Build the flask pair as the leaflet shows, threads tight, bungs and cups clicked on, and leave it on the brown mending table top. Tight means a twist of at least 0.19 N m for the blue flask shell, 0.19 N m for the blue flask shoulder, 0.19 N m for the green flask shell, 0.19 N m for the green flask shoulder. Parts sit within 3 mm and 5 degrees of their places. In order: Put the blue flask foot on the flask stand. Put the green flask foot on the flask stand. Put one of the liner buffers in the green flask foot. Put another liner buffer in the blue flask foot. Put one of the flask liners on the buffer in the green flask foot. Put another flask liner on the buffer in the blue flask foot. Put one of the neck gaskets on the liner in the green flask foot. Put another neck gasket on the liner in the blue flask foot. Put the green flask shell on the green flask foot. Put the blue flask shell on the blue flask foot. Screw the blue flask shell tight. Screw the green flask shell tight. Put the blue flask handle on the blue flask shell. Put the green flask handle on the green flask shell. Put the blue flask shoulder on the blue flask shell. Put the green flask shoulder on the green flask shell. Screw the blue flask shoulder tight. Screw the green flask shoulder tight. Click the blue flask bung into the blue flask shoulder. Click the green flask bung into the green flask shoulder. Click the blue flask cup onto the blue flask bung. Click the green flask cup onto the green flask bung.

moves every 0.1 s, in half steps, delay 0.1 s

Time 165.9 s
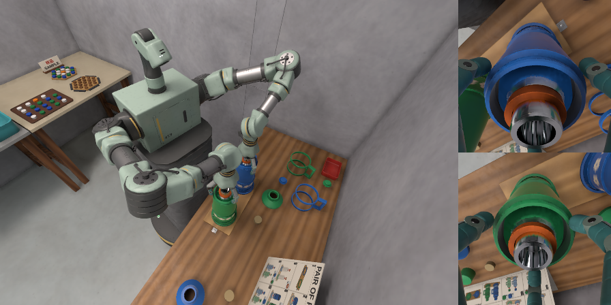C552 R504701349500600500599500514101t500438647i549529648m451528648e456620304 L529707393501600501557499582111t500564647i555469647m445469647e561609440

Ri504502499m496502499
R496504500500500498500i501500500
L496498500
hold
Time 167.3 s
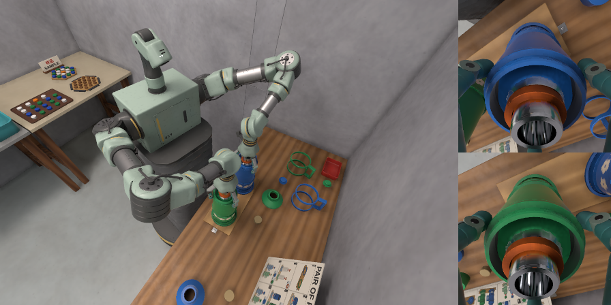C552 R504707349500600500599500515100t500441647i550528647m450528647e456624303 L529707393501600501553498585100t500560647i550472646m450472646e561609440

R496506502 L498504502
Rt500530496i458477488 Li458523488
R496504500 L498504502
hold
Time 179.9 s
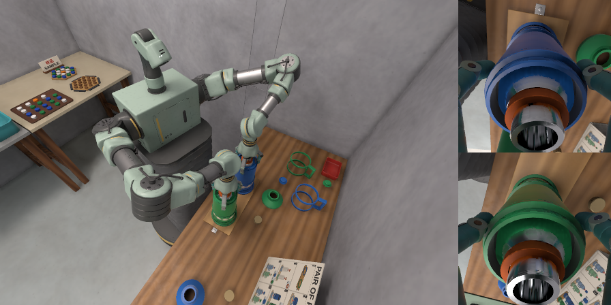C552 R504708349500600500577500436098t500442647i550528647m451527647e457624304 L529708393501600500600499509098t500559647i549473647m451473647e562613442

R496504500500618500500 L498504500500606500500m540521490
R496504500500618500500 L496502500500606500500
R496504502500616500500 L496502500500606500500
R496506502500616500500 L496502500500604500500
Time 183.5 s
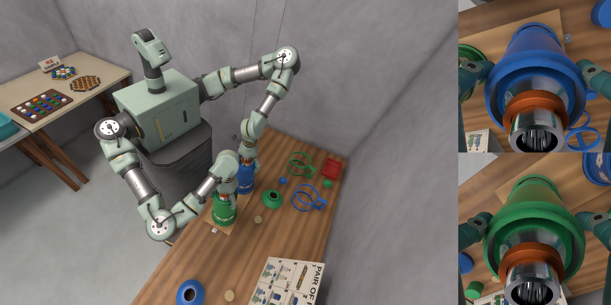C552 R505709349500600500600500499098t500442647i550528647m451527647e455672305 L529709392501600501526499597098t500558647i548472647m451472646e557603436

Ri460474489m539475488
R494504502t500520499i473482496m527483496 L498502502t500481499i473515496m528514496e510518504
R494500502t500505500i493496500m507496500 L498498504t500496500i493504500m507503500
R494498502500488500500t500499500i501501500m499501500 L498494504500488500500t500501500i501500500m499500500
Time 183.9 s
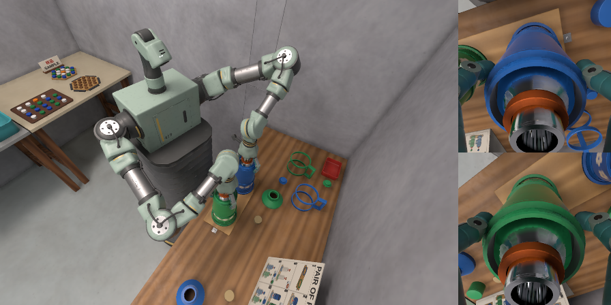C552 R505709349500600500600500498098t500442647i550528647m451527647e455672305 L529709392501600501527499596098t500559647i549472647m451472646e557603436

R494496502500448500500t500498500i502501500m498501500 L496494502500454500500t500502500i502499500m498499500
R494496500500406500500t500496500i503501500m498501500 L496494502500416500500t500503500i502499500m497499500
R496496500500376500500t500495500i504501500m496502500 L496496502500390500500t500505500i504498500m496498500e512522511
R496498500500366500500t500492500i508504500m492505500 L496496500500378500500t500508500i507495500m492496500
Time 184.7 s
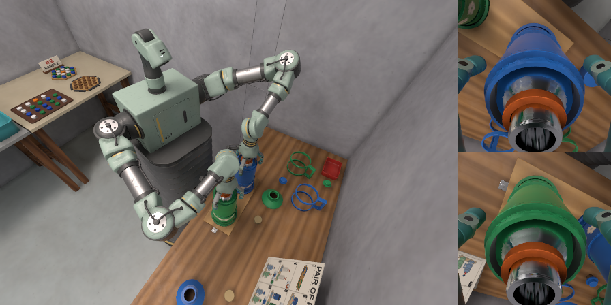C552 R504709349500600500548500587119t500433647i559533647m441533647e455662301 L529708393499600501435499576119t500568647i558466647m441466647e560608440

R496496502500362500500m501500500 L496498500500376500500e513528513
R496498502500362500500 L496498500500376500500
R496498500500362500500 L496498500500376500500
R498498500500362500500 L498498502500374500500e511530515
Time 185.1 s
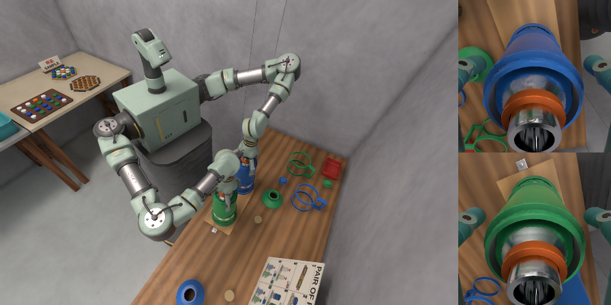C552 R504709349500600500473500596119t500432647i559534647m442534647e455654300 L529708393499600501401498516119t500568647i558466647m441466647e563613442

R498498500500362500500 L498498502500374500500
R498498500500362500500 L498498500500376500500e504512504
R496498502500362500500 L496498500500376500500
R496496500500362500500 L496496500500376500500e498498496
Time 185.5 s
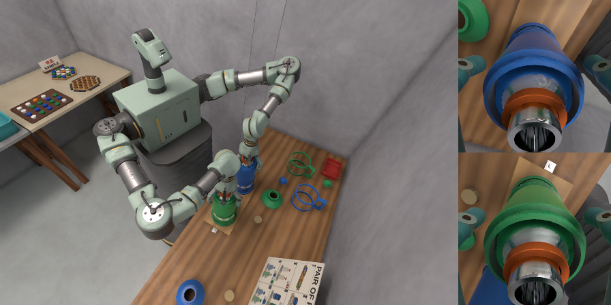C552 R504709349500600499413500549119t500432647i559534647m442534647e455647299 L529708393498600500415498448119t500568647i558466647m441466647e564616445

R496496500500362500500 L496496500500374498500e498500494
R496498500500362500500 L496496502500374498500
R498498500500362500500 L496498500500374500500e500502496
R498498500500362500500 L496498500500376500500e500500496
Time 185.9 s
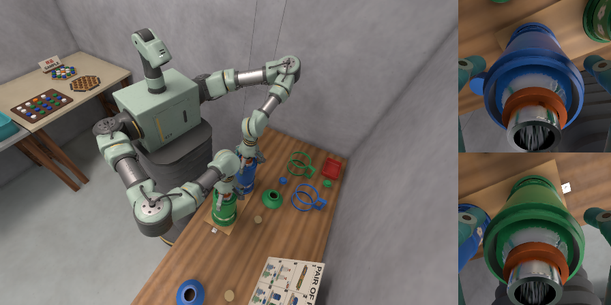C552 R504709349500600499404500474119t500432647i559534647m442534647e455640300 L529708393499600499469499405119t500568647i558466647m441466647e564616444

R498496500500362500500 L498498500500376500500
R496498500500362500500 L498498500500376500500e500502496
R496498500500362500500 L496498500500374500500e500500496
R496498502500362500500 L496498500500374500500
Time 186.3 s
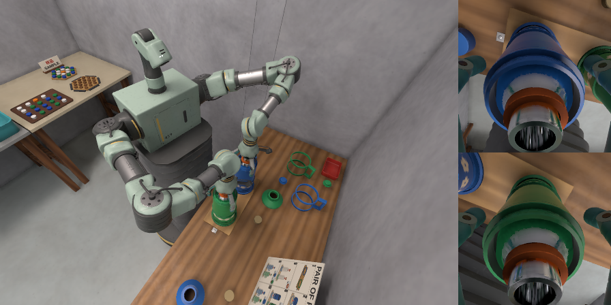C552 R504709349500600500450500413119t500432647i559534647m442534647e456634301 L529708393500600499538499407119t500568647i558466647m441466647e564616444

R498496500500362500500 L496498500500374500500e500504494
R496498500500362500500 L496498500500376500500e500500494
R498496500500362500500 L498498502500376500500
R496498500500362500500 L498498502500376500500e498496494
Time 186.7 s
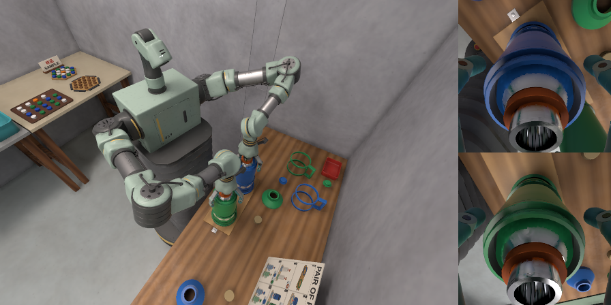C552 R504709349500600500525500403119t500432647i559534647m442534647e456629302 L529708393501600499589499454119t500568647i558466647m441466647e564616444

R498496500500362500500 L496496500500374500500
R498498500500362500500 L496496500500374500500
R498498500500362500500 L496496500500374500500
R496498500500362500500 L498498500502374500500
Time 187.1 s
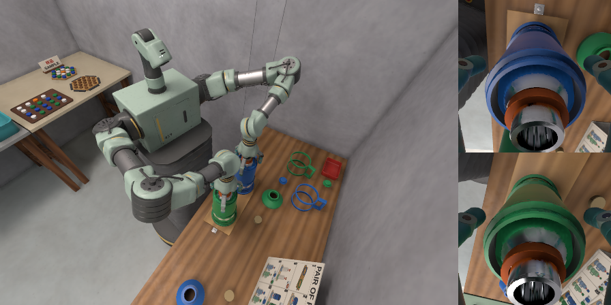C552 R504709349500600500586500449119t500432647i559534647m442534647e457624303 L529708393501600500597499523119t500568647i558466647m441466647e564616444

R496498502500362500500 L498498500500376500500
R496498502500376500500 L498498500500388500500e502510498
R498498502500414500500 L496498500500422500500
hold
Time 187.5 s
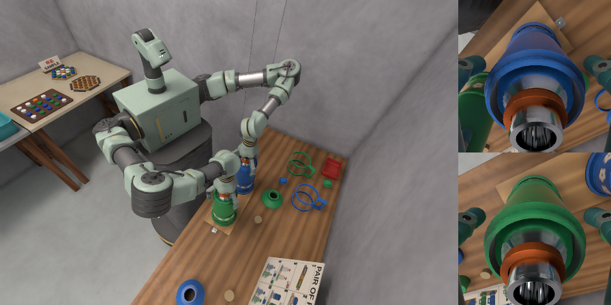C552 R504709349500600500598500521119t500432647i559534647m442534647e457621305 L529708393501600501562499579119t500568647i558466647m441466647e565619444

hold
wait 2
R496496500500500500500t500501500i499499500m501499500 Lt500498500i499501500m502501500
Rt500510500i492495500m508495500 Lt500490500i491505500m509505500
Rt500512500i490494500m510494500 Lt500488500i490506500m511506500
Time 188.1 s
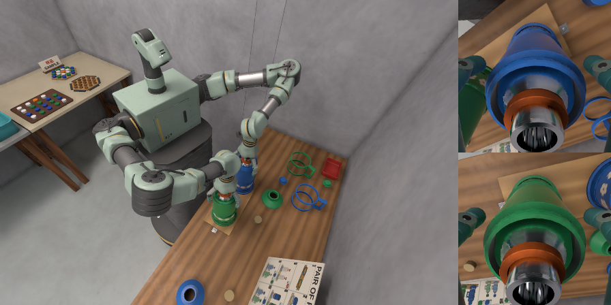C552 R504709349500600500595500532119t500433647i558534647m442533647e458620305 L529708393501600501553499585118t500567647i558466647m442466647e565619444

Ri490494500m510494500 Li490506500m510506500
Rt500505500i496498500m500501500 Lt500505500i496503500m500501500
R496502500t500502500i489494500m512494500 L496500500t500497500i489507500m512507500
R496508500t500516499i472484496m529484496 L496506500t500482499i473516496m528516496
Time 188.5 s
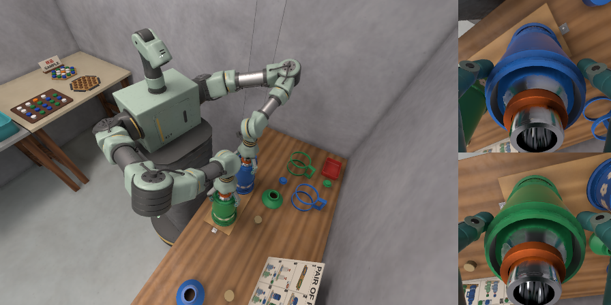C552 R504709349500600500595500532102t500442647i551529647m448530647e458620305 L529708393501600501553499585103t500561647i550471646m449470646e565619444

R498512500t500529496i458476489m543475488 L498512502t500468496i458524488m543524488
R496514500t500530496i457476488m543476488 L498516502t500468496i457524487m543524487
Lm543524488
L498512502
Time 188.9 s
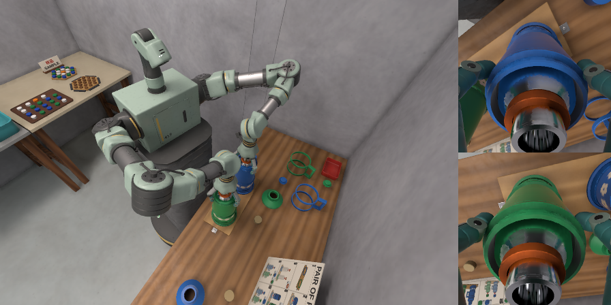C552 R504709349500600500595500532098t500443647i550528646m450528646e458620305 L529709392501600501553499585098t500559647i548473646m451472646e565619443

Ri458477489 Lt500470497i460522489m541523489
Rt500528497i459478490m541477490 L500510502t500472498i462521491m538521491
R496516500 L500514502t500474498i464520492m536520492
R496520500t500527497i461479491m540478490 L498516502t500475499i466519493m535520493
R496518500500526500500 L498516504500524500500t500476498m535519493
R496516500500560500500 L498514504500558500500i467519493m534519493
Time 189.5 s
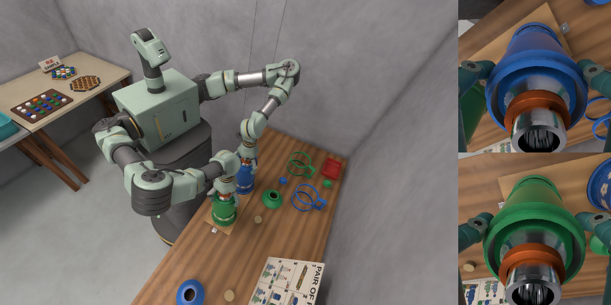C552 R504709349500600500595500533098t500443647i550528646m450528646e458621305 L529709392501600501553499585098t500559647i548473646m451472646e565619443

R496514500500592500500t500526497m539479491 L500512504500590500500t500476499m534518494
R496514500502608500500i462479491 L500512502502606500500i467518494
R496514500500614500500 L500510502502612500500t500477499
R496512500500616500500 L500510502500614500500
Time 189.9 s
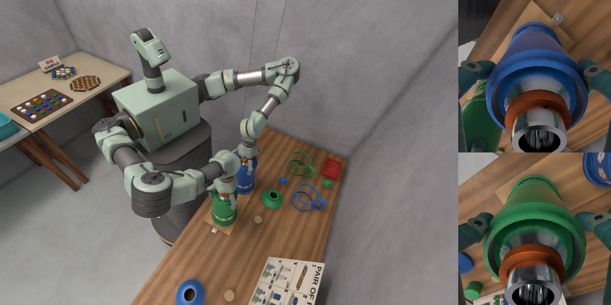C552 R504709349500600500600500493098t500443647i550528646m450528646e458622305 L529709393501600500581499558098t500560646i548473646m451473646e564616442

R496512500500616500500 L500512502500614500500
R496514500500616500500 L500512502500614500500
R496514500500616500500 L500510500500614500500
R496514500500616500500 L500508500500614500500
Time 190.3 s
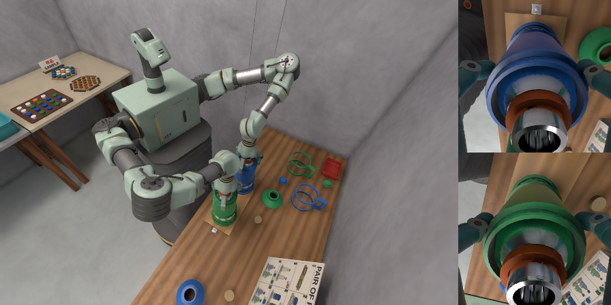C552 R504709349500600500576500434098t500443647i550528646m450528646e457625303 L529709393501600500600499499098t500560646i548473646m451473646e562611440

R498512500500616500500 L500510500500614500500
R498512500500616500500 L498510500500614500500
R498514500500616500500 L498508498500612500500
R496514500500616500500 L498510498500612500500
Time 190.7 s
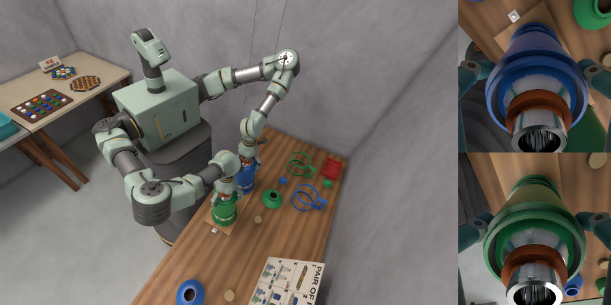C552 R504709349500600500521500402098t500443647i550528646m450528646e457629302 L529709393501600499580499440098t500560646i549473646m451473646e560607439

R496512500500616500500 L498510498500614500500
R496512500500616500500 L498510498500614500500t500476499i465518493m533519494
R498512500500616500500t500525498i462479492m538479492 L498510498500614500500t500475499m534519493
R498514498500614500500 L498508498500614500500
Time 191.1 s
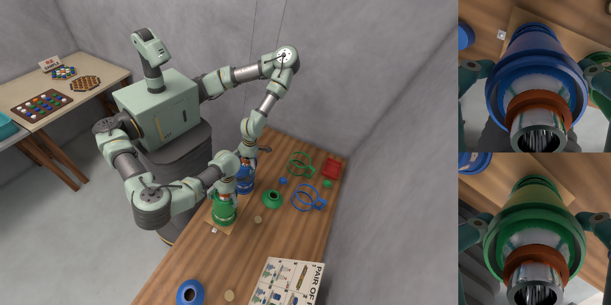C552 R504709349500600500458500409098t500443647i550528646m450528646e456633301 L529709393500600499529499404098t500560646i549473646m452472646e558603437

R498514500500614500500 L496508498500614502500
R496512498500616500500 L496510500500614502500
R498512500500616500500t500526497i461479491m539478491 L496510500500614502500t500475498i464520492m535521492
R498514498500616502500 L496510500500614500500
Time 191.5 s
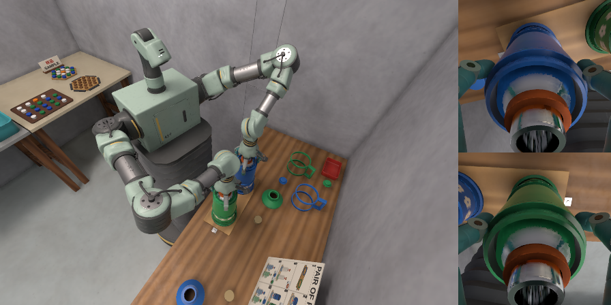C552 R504709349501600500412500452098t500443647i550528646m450528646e456637300 L529709393500600499467499406098t500559647i549473646m452471646e557602436

R498514498500616502500 L496510500500614500500
R496512498500616500500 L494510500500614500500
R496512498500616500500 L496510500502614502500
R496514498500616500500 L494510500502614502500
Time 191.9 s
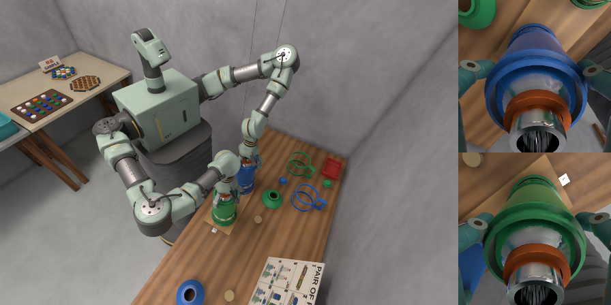C552 R504709349500600500401500515098t500443647i550528646m450528646e455642300 L529709393499600499417499444098t500559647i549473646m452472646e557602436

R498514498500616502500 L494510500502612500500
R496514498500616502500 L494510502500612500500
R496514498500616500500 L494510502500612500500
R496512498500616500500 L496510502500614502500
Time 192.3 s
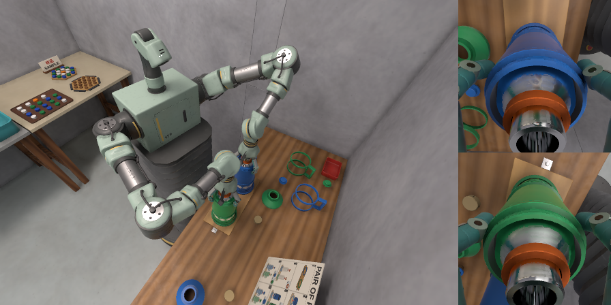C552 R504710349500600500430500571098t500443647i550528646m450528646e455647299 L529709392499600500400499503098t500559647i549473646m452472646e557603436

R496514498500616500500 L496510502502614500500
R496514498500616502500 L496510502502614500500
R496514500500616500500 L494510502502614500500
R496514500500616500500 L494510504502614500500
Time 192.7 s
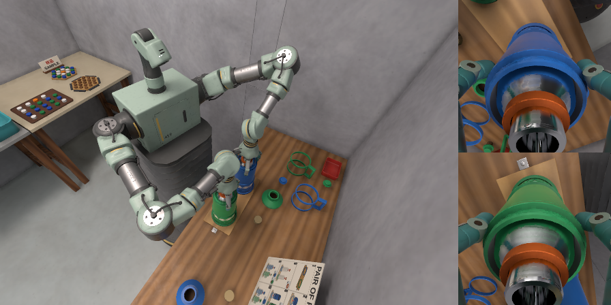C552 R504710349500600500487500599098t500443647i550528646m450528646e455653300 L529709392500600501421499562098t500559647i549472646m451472646e557603436

R496512500500616500500t500525498i462479492m538479492 L496510504502612500500
R496514498502616500500 L496510504500612500500
R496514498502616500500 L496510504500612500500
R496514500500616500500t500526497i461479491m539478490 L496510504500614500500
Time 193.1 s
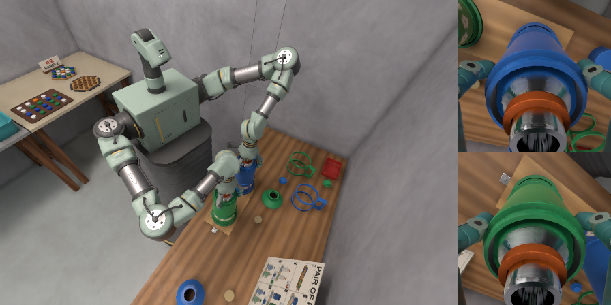C552 R504710349500600500549500587098t500443647i550528646m450528646e455659301 L529709392500600501473499596098t500559647i549473646m451472646e558604435

R496514500500602502500 L496512504502600500500
R496514500500570502500 L498512504502568500500
Lm535519492
R496512500500514500500m537478491
